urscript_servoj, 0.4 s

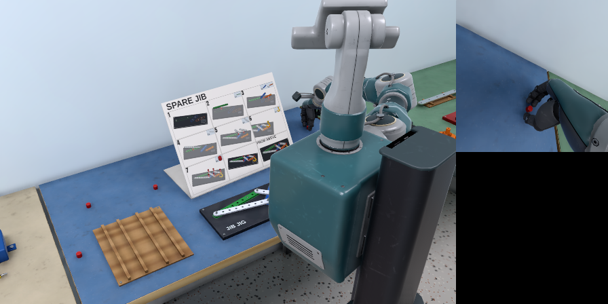R joints 81 69 -103 57 81 -36 29, 591 -608 819, 0 -1 -100, 86 -51 0, 20, tips 15 29 124, 24 64 126, 6 64 126, -10 40 66, -21 39 59. Torso joints 646. Base. Camera -325 577 1615, 65 -55 -53, -66 -75 -2
servoj([1.4181, 1.1958, -1.7995, 0.9875, 1.4106, -0.6270, 0.5004])
rq_move(202)
set_thumb([0.015, 0.029, 0.124])
set_index([0.024, 0.064, 0.126])
set_middle([0.006, 0.064, 0.126])
set_ring([-0.010, 0.040, 0.066])
set_little([-0.021, 0.039, 0.059])
set_torso([0.646])
set_base([0.000, 0.000, 0.0000])

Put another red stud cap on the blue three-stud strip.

rq_move(250)
set_thumb([0.015, 0.037, 0.124])
set_index([0.024, 0.053, 0.126])
set_middle([0.006, 0.054, 0.126])
